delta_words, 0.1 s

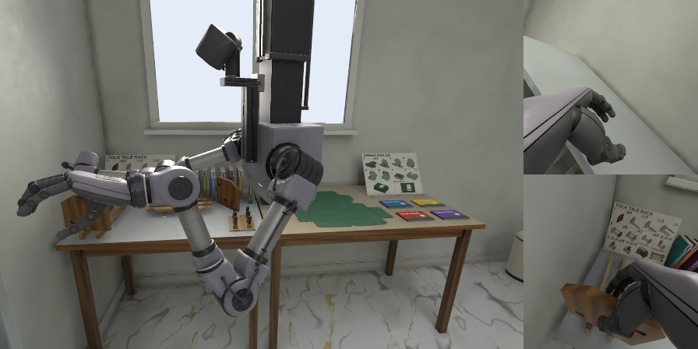R -779 462 1157, -37 92 -11, -4 10 99, 40, tips 15 19 124, 23 74 125, 5 74 125, -11 40 66, -27 37 59. L -361 217 436, -68 61 -40, 62 77 12, 49, tips 15 -15 124, 23 -79 126, 5 -79 125, -14 -80 122, -35 -80 110. Base. Camera 1438, 1 28 96, 100 -2 0

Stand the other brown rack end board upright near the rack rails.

R right 0 tipaway 0 close 8t500504500i500496500m500495500r500500500l500500500 L right 0 open 1t500500500i500500500m500501500r500500500l500500499 B500500500
